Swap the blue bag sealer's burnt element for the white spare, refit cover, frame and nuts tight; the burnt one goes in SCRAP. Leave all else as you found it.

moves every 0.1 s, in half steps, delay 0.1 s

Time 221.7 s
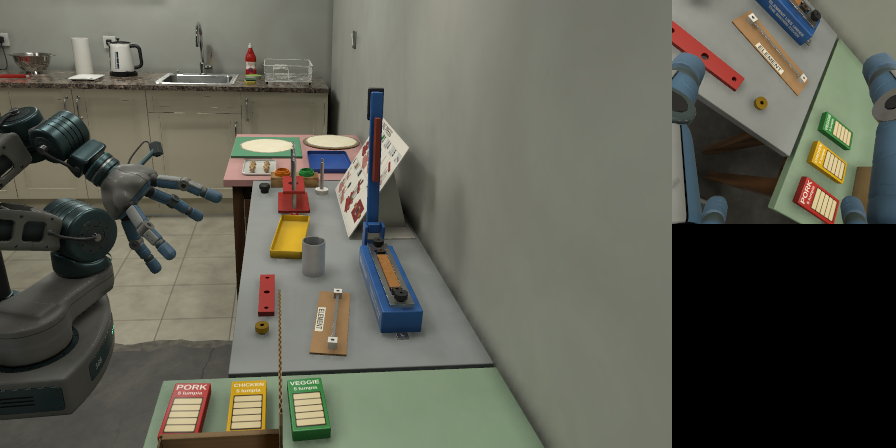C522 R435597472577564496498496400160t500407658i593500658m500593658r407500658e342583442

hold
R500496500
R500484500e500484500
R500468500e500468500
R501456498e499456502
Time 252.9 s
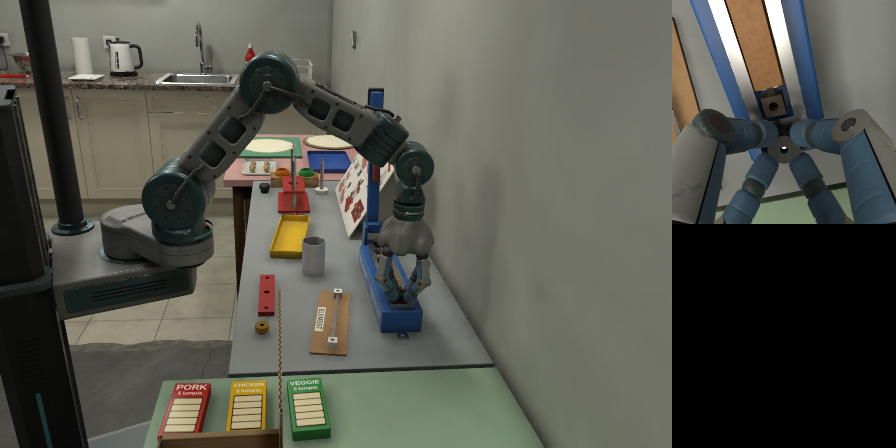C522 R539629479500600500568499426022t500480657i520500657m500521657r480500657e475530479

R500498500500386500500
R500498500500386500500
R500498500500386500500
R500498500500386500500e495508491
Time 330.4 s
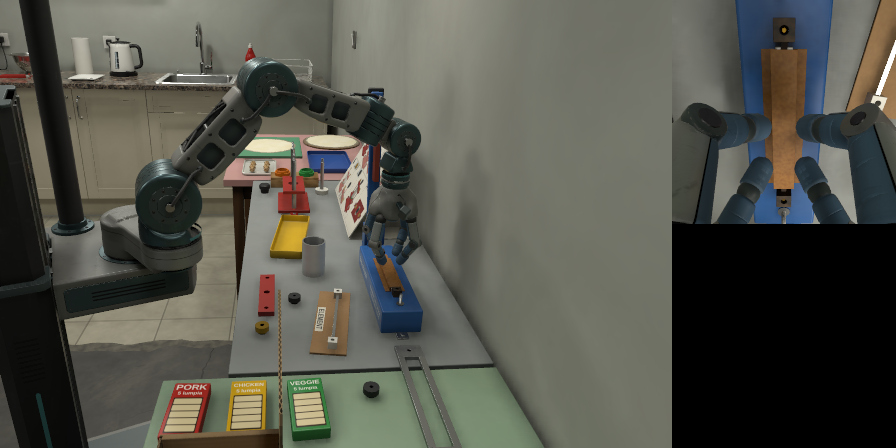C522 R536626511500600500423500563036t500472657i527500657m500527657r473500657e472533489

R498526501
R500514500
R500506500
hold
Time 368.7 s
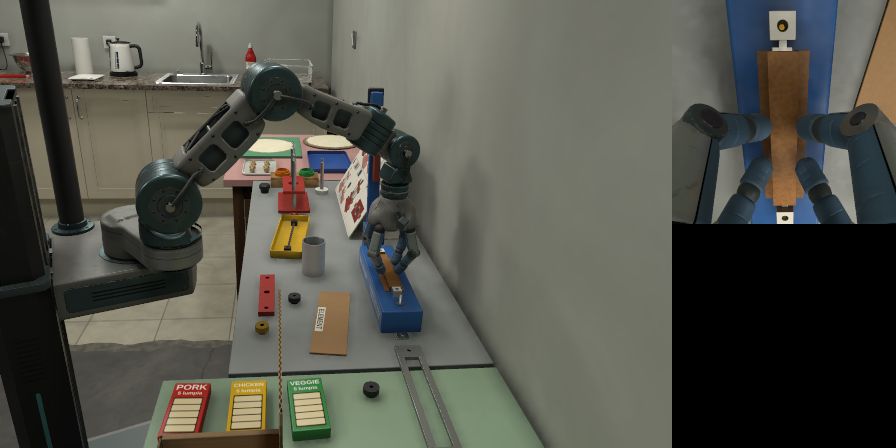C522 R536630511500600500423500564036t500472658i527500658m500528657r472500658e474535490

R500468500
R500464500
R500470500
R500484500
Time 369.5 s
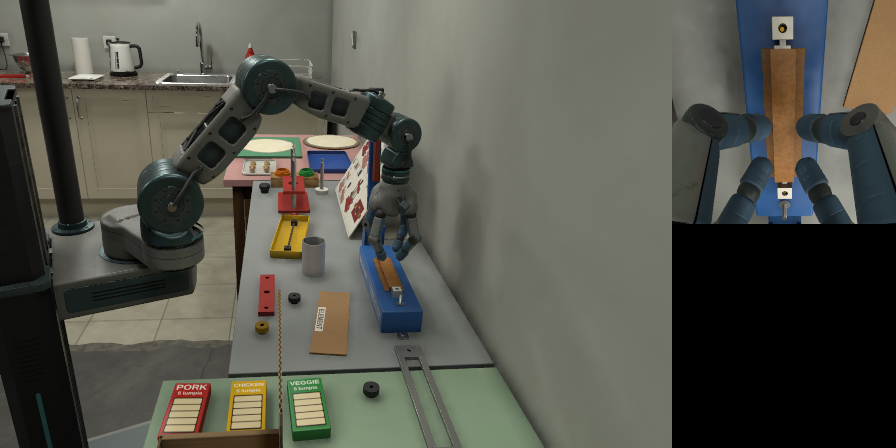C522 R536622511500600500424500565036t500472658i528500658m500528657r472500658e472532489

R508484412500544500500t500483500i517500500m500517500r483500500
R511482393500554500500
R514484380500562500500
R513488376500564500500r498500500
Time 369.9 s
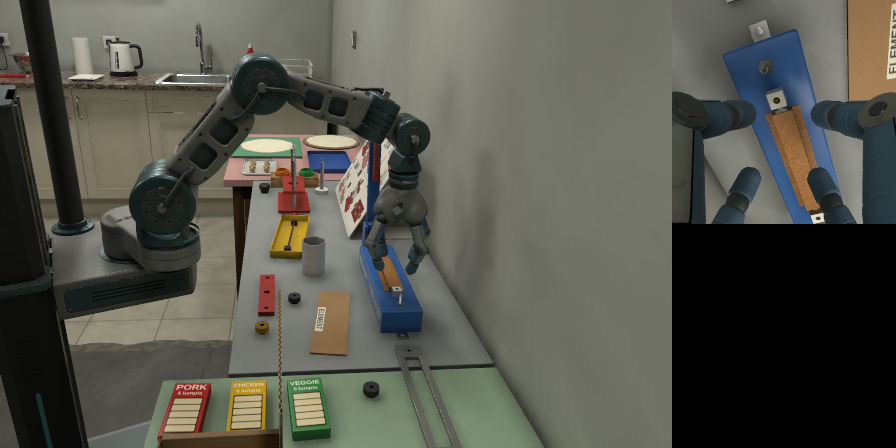C522 R538618491500600500451500587070t500455658i544500658m500545657r456500658e470531482

R512492374500564500500e503512445
R514498373498564501500e507520446
R514506373498564501500
R513516378500564500500
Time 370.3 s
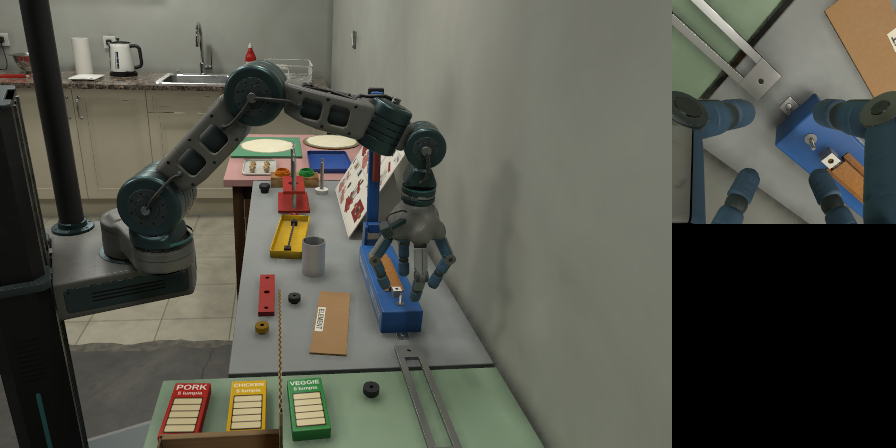C522 R541617464500600500497500600072t500455658i545500658m500546657r455500658e471533470

R514530380500562500500
R513542384499560498500
R512556395498554499500
R511560407498548501500
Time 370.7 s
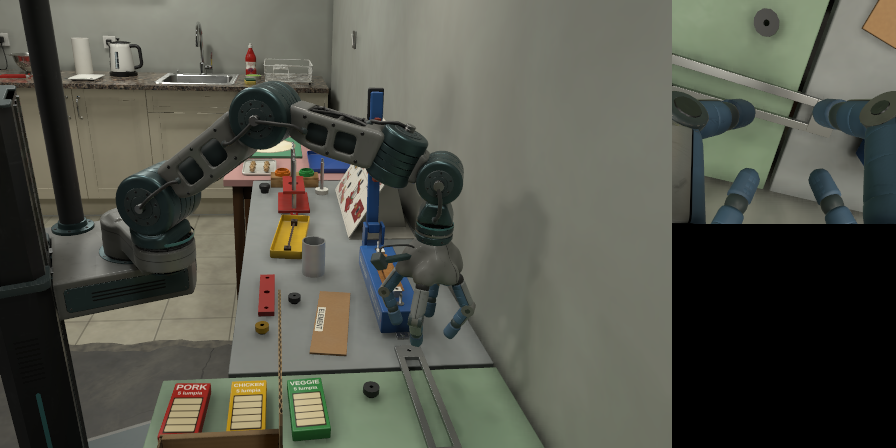C522 R544625438500600501542499591072t500455658i545500658m500546657r455500658e476540458

R509552429498536501500
R505540451498524499500
R502520477499512498500
R500506494499504498500
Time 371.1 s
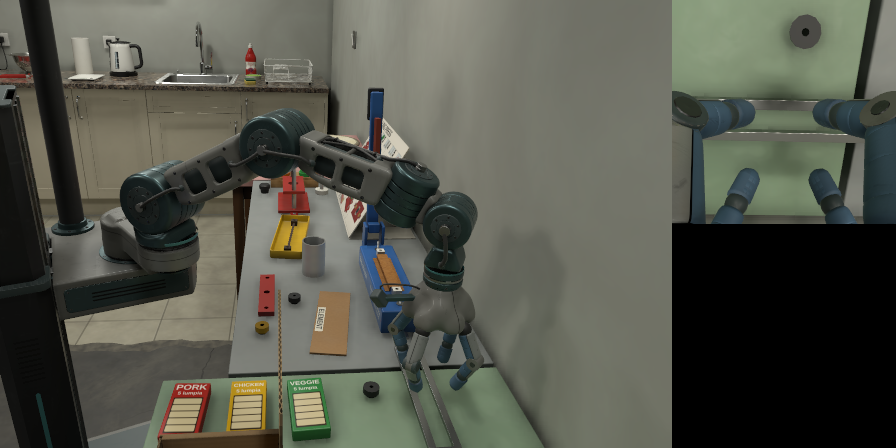C522 R545635424499600500563500578072t500455658i545500658m500546657r455500658e481549451

hold
hold
R500516500
R500536500
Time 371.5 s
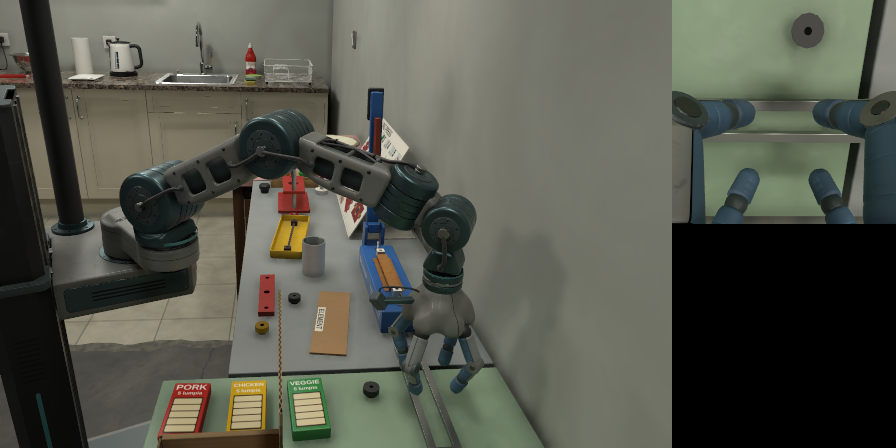C522 R545635424500600500563500577072t500455658i545500658m500546657r455500658e481549451

R500544500
R501538502500502500500
R500526500
R500514500
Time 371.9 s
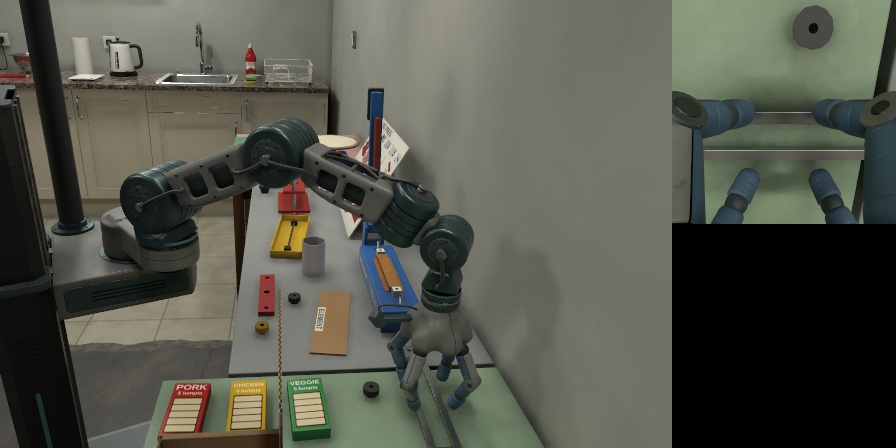C522 R545644424500600500564500577072t500455658i545500658m500546657r455500658e483552450

R500504500
hold
hold
Rt500505500i495500500m500495500r506500500
hold
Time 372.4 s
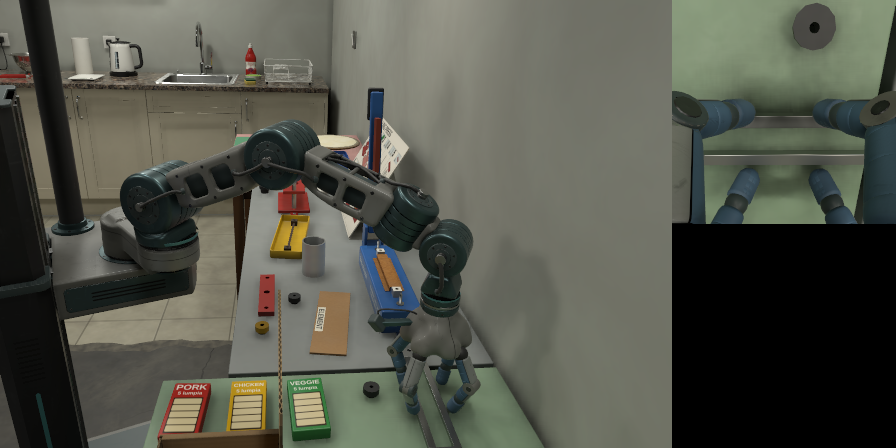C522 R545645424500600500564500577072t500455658i545500658m500546657r455500658e483553450

Rt500505500i495500500
Rt500505500i495500500m500495500r506500500
Rt500505500i495500500r506500500
Rt500501500i495500500m500496500r506500500
Rt500502499i498500499m500500501r502500499
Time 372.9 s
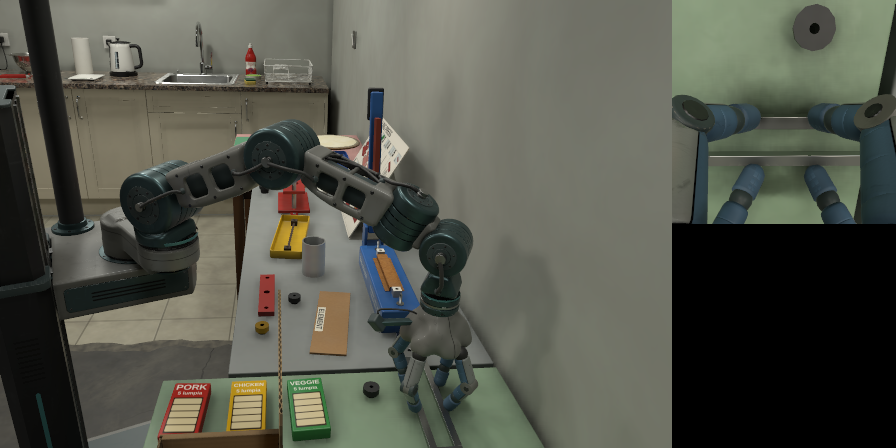C522 R545645424500600500564500577059t500461658i540500658m500539657r461500658e483553450

Rt500506498i492500497m500493498r509500497
Rt500511497i485500495m500487496r515500495
Rt500514496i481500494m500482494r520500493
hold
R500502500
R500500500
R500498500
R500492500
R500484500
R500476500
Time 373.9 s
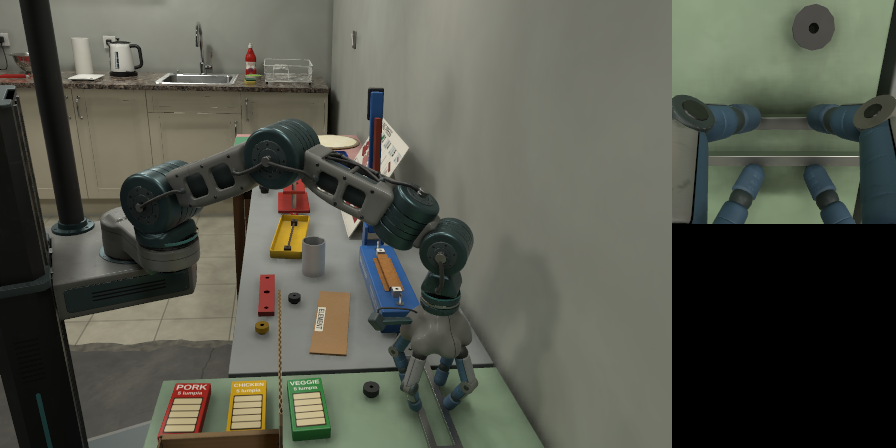C522 R545644424500600500564500577059t500461658i539500658m500539658r461500658e483553450

R500470500e491494498
R500468500
R500466500
R501474502
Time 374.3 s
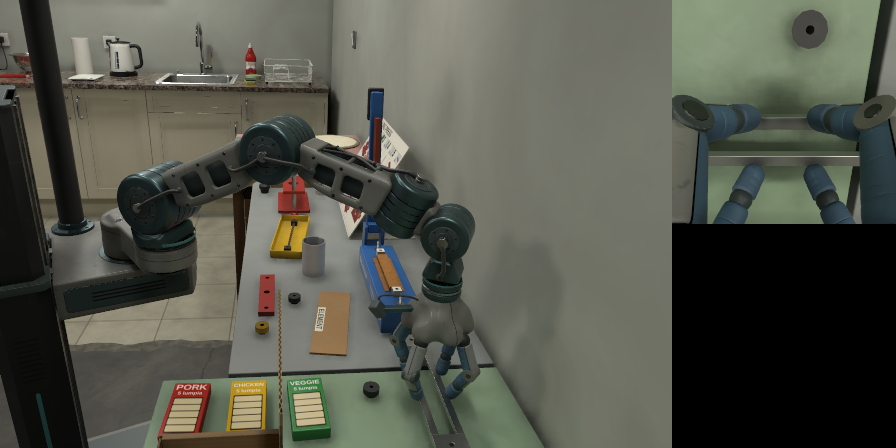C522 R545638424500600500564500577059t500461658i539500658m500539658r461500658e481551450

hold
hold
hold
hold
R497482518
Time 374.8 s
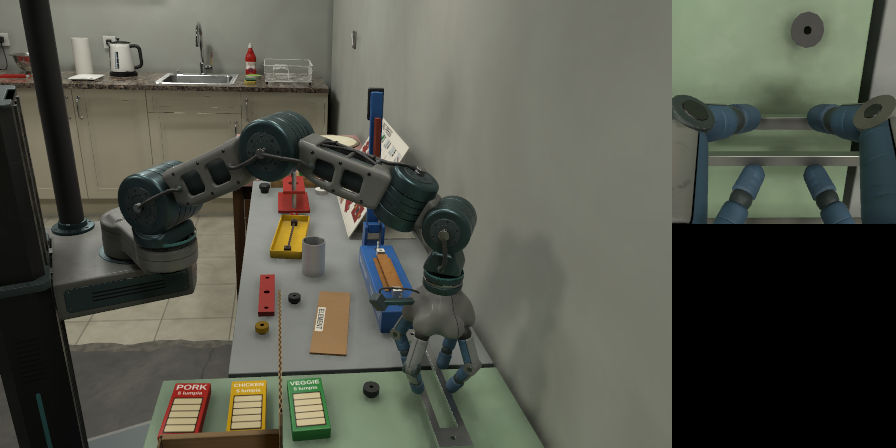C522 R545635424500600500564500577059t500461658i539500658m500539658r461500658e481550450

R496462537
R494442560
R492434575
R490434590
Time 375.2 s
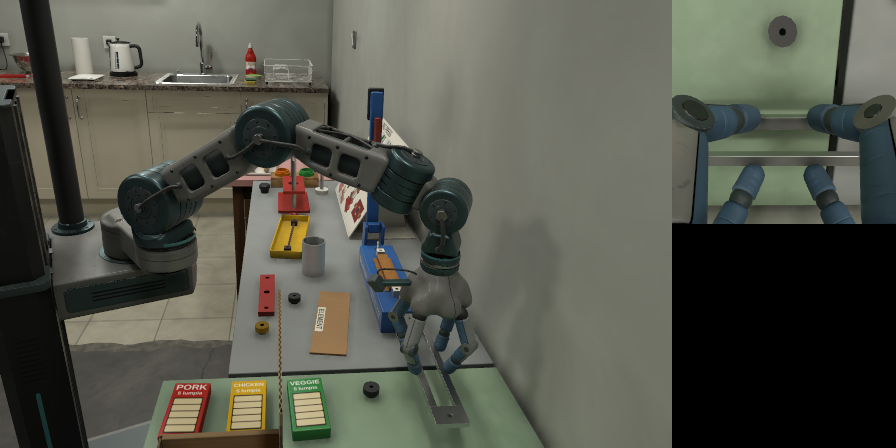C522 R544629431500600500564500577059t500461658i539500658m500539658r461500658e478544454

R489440601
R487454610501498502500
R489468613
R487482616e484478546
